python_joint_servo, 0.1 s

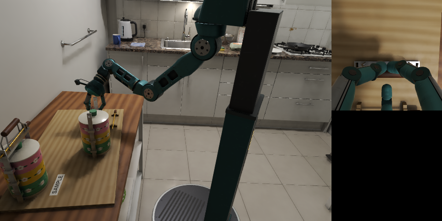R joints -3 37 77 51 -95 95, 623 140 90, 28 20 -94, 12 -98 -17, 23, tips 0 -9 153, 8 5 153, -35 20 153. Torso joints 614. Base. Camera -197 875 652, 40 -79 -48, -88 -47 5
arm.servo_j([-0.052, 0.650, 1.349, 0.887, -1.660, 1.661])
arm.gripper.move(0.023)
arm.move_thumb(0.000, -0.009, 0.153)
arm.move_index(0.008, 0.005, 0.153)
arm.move_middle(-0.035, 0.020, 0.153)
torso.move(0.614)
base.move(0.000, 0.000, 0.000)

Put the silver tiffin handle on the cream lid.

arm.servo_j([-0.052, 0.639, 1.326, 0.884, -1.637, 1.633])
arm.gripper.move(0.022)
arm.move_thumb(0.000, -0.008, 0.153)
arm.move_index(0.007, 0.005, 0.153)
arm.move_middle(-0.036, 0.021, 0.153)
